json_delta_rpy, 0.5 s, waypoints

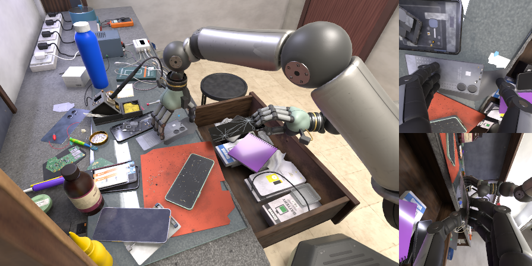R 443 396 61, 24 97 -8, 2 8 100, 0, tips 0 -6 145, 23 12 144, 0 10 144, -23 6 147. L 519 650 19, -4 9 -99, 43 -90 -10, 109, tips 0 69 142, 23 -57 147, 0 -57 147, -23 -60 147. Camera -27 682 514, 70 -15 -70, -19 -98 2

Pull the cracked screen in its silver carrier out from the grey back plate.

{"right": {"position": {"x": 0.4, "y": 0.1, "z": -0.6}, "thumb": {"thumb_x": 0.0, "thumb_y": 15.0, "thumb_z": -7.9}, "index": {"index_x": 0.0, "index_y": -11.7, "index_z": -5.7}, "middle": {"middle_x": 0.0, "middle_y": -5.0, "middle_z": -2.0}, "ring": {"ring_x": 0.0, "ring_y": -15.6, "ring_z": -8.3}}, "left": {"position": {"x": -19.5, "y": 48.1, "z": -3.7}, "rotation": {"roll": 0.7, "pitch": 0.3, "yaw": 0.3}, "grip": 0.72, "thumb": {"thumb_x": 0.0, "thumb_y": -18.1, "thumb_z": 4.0}, "index": {"index_x": 0.0, "index_y": -0.1, "index_z": 0.0}, "middle": {"middle_x": 0.0, "middle_y": 0.6, "middle_z": 0.0}, "ring": {"ring_x": 0.0, "ring_y": 2.1, "ring_z": 0.0}}}
